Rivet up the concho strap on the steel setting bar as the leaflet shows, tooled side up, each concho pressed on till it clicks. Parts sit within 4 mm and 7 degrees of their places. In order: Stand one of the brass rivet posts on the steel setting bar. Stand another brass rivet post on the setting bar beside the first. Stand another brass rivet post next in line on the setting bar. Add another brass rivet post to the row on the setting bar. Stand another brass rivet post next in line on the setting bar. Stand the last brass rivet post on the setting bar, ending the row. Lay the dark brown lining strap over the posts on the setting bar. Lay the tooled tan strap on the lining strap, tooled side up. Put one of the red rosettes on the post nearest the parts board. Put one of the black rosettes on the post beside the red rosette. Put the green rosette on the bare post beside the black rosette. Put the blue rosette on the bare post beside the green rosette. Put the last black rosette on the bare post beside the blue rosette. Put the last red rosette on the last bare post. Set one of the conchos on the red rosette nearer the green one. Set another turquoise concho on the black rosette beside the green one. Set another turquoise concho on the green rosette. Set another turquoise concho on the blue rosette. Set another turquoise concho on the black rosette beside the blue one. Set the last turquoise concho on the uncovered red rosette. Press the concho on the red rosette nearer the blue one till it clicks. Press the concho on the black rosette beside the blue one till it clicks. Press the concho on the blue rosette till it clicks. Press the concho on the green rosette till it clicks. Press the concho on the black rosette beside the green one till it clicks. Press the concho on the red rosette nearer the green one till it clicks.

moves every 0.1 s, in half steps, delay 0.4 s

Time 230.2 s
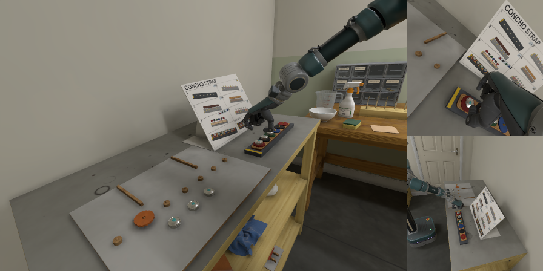C521 R543568414502600500424501565024t516520607i516574608m506543574r490540566l479539559e625471373

R441498423e430492519
R437496418500500500500e405458513
R429496411e388452505
R427498409e381458498
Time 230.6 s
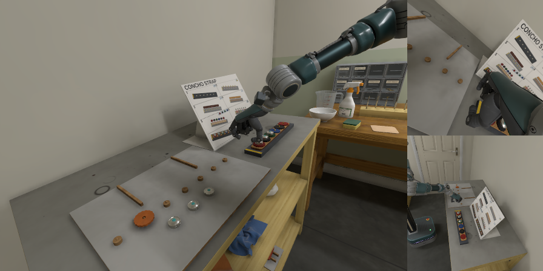C521 R528568396501600500424501565024t516520607i516574608m506543574r490540566l479539559e623484380

R429500411500500502500e380466490
R432508412
R438520417
R458538441
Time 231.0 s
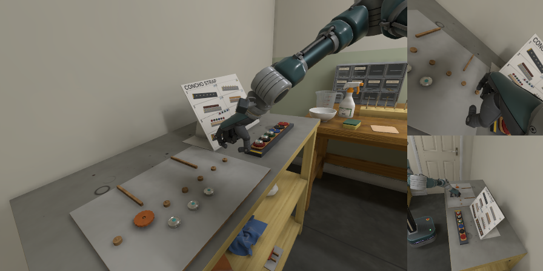C521 R515567379501600500424501565024t516520607i516574608m506543574r490540566l479539559e604478383

R478550471
R495548491
R500536498
R502522498
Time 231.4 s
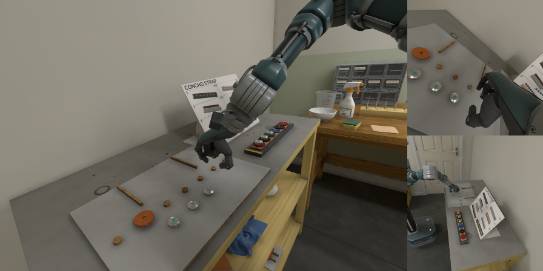C521 R500570361501600500424501565024t516520607i516574608m506543574r490540566l479539559e578472380

R500512498
R500506498
R500502498
hold
